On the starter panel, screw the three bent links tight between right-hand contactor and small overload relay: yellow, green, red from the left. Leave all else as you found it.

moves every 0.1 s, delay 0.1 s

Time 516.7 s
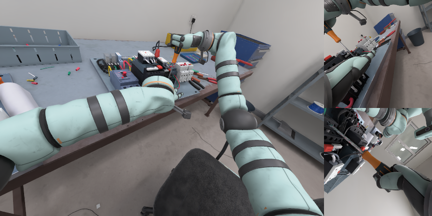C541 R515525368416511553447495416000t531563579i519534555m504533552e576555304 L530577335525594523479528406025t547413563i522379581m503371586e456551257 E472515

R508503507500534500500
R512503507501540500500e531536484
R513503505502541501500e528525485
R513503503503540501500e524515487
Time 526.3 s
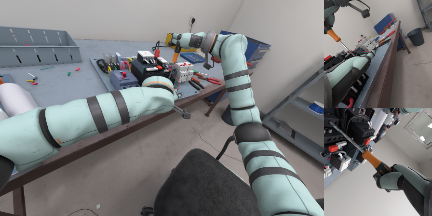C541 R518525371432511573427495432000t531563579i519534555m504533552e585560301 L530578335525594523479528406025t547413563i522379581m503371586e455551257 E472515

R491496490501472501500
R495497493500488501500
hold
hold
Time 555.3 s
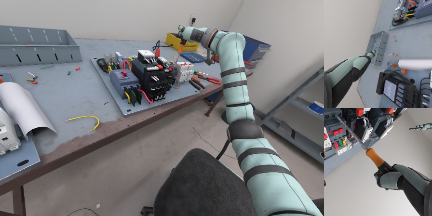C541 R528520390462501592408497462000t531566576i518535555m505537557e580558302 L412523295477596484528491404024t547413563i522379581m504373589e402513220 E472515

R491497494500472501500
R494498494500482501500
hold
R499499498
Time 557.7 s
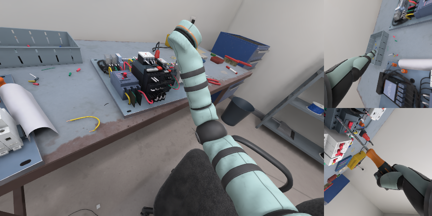C541 R544522382588503547453497588000t531566576i518535555m505537557e551566303 L412524296478596484528491404024t547413563i522379581m504373589e402515221 E472515

R499503490502525496500
hold
hold
R501504500500501497500
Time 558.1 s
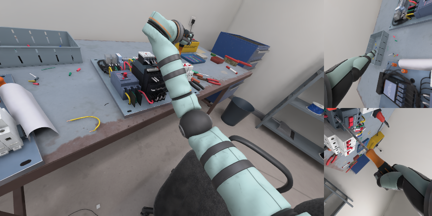C541 R544522377598502518482496598000t531566576i518535555m505537557e544562302 L412524296478596484528491404024t547413563i522379581m504373589e402514221 E472515

hold
R500502501
R501498501
R502494503500494498500
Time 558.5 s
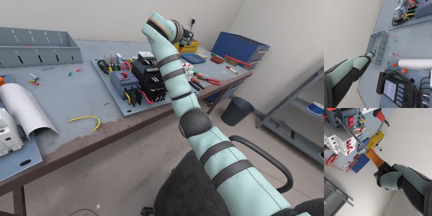C541 R544522377599501517483496598000t531566576i518535555m505537557e544561302 L412524296478596484528491404024t547413563i522379581m504373589e402514221 E472515

R501495508500477499500
R500496511500461499500
R497497512501454499500e555522501
R494498513501453500500e559512499
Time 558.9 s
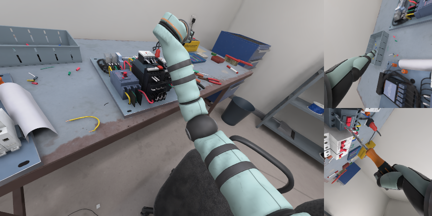C541 R543520382584500555445497584000t531566576i518535555m505537557e560569302 L412523295478596484528491404024t547413563i522379581m504373589e402514220 E472515

R491499512500452500500
R489499510500453499500
R488498506500455500500
R488498504499457500500e538480495
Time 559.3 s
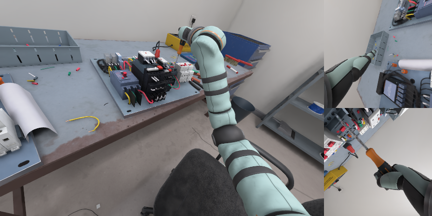C541 R536521389529499596404498529000t531566576i518535555m505537557e584567300 L412523295477596484528491404024t547413563i522379581m504373589e402514220 E472515

R489498503499458500500e508488501
R489497502499458501500e478492508
R487497499500460502500e467485511
R488497495501465502500
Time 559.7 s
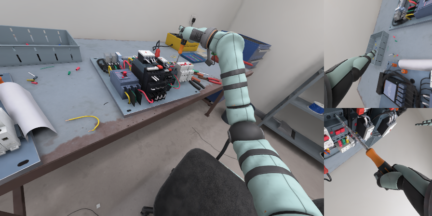C541 R529520390468501595405497469000t531566576i518535555m505537557e581560302 L412523295477596484528491404024t547413563i522379581m504373589e402514220 E472515

R489497495501469501500
R491497495500477500500
R495498494500489500500
R499499496
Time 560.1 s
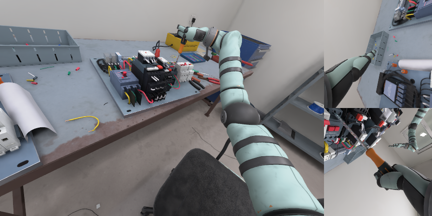C541 R524520388434499575425497434000t531566576i518535555m505537557e572547305 L412523295477596484528491404024t547413563i522379581m504373589e402514220 E472515

hold
hold
hold
hold
hold
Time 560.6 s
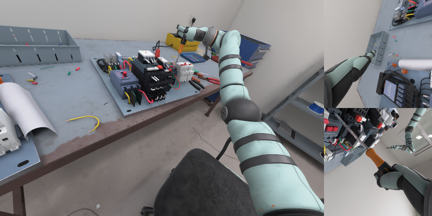C541 R524520388434499575425497434000t531566576i518535555m505537557e572547305 L412523295477596484528491404024t547413563i522379581m504373589e402514220 E472515

R500499498
hold
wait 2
R500500497
R500502497
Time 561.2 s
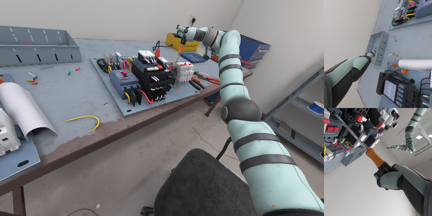C541 R524520388434499575425497434000t531566576i518535555m505537557e572547305 L412523295477596484528491404024t547413563i522379581m504373589e402514220 E472515

R500504497
R501504498500502500500
R505504501500512499500
R508505503500524499500
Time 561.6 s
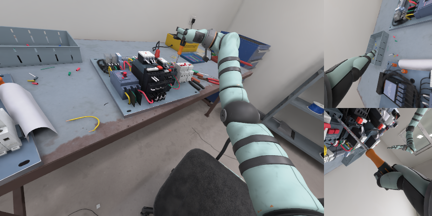C541 R525521389440500580420497440000t531566576i518535555m505537557e575552305 L412523296478596484528491404024t547413563i522379581m504373589e402514221 E472515

R511505502500531500500
R513504501501536500500
R513504500502539500500e523522489
R511504497503540500500e505522494
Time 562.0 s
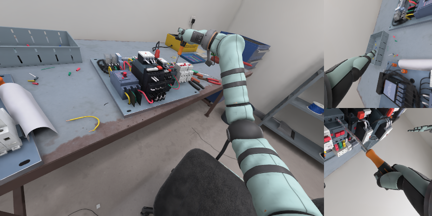C541 R532522391487503599401498487000t531566576i518536556m505538558e587564301 L412524296478596484528491404024t547413563i522379581m504373589e401515221 E472515

R511504495503541500500e482525499
R512504494503542501500e463526502
R512504493503543500500e451522503
R511504491503544499500
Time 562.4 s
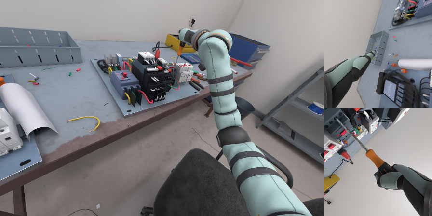C541 R539522388543501590410497543000t531567575i518536557m505539558e575571302 L412524296478596484528491404024t547413563i522379581m504373589e402515221 E472515

R510504489502544499500
R507504487502544499500
R504503488502538498500
R501503492502523498500
